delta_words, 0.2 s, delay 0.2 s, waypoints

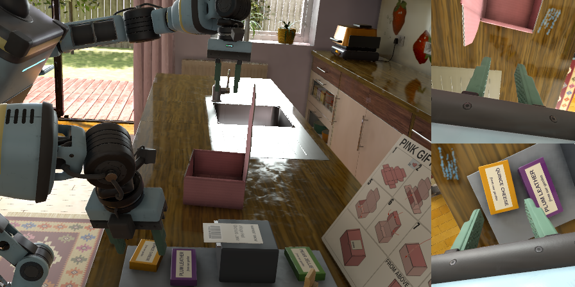R -98 424 695, 17 91 38, 98 -12 -15, 61. L 45 255 1215, -1 98 -17, -100 0 8, 36. Base. Camera 1270, 2 32 95, 100 -7 0

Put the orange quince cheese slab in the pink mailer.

R right 1 down 5 away 3 ccw 1 open 1 L right 0 close 1 B500500500
